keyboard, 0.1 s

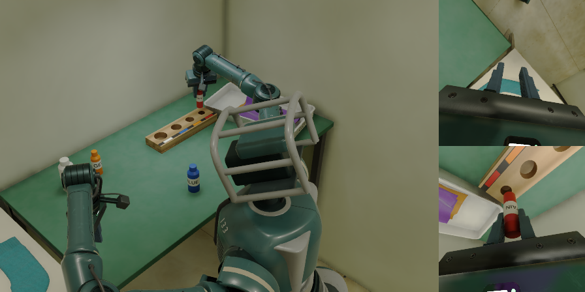R -84 947 1643, -11 94 33, -96 -1 -29, 24. L -305 873 795, 0 100 1, -14 1 -99, 30. Base. Camera 1073, 0 59 81, 100 1 0

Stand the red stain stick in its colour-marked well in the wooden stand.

R> d1 f6 w1 x4
